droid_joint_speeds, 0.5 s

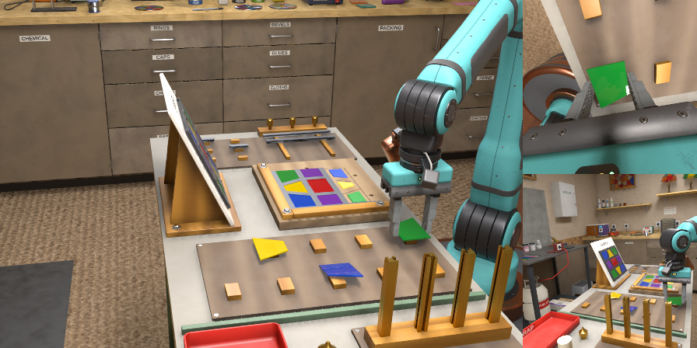R joints -25 -8 119 0 69 131, 508 210 20, 0 0 -100, 96 -27 0, 52. Camera 1216 969 571, -43 -80 -41, -89 46 1

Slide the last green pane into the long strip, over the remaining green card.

[0.42, -0.17, 0.06, 0.00, 0.11, -0.41, 0.57]
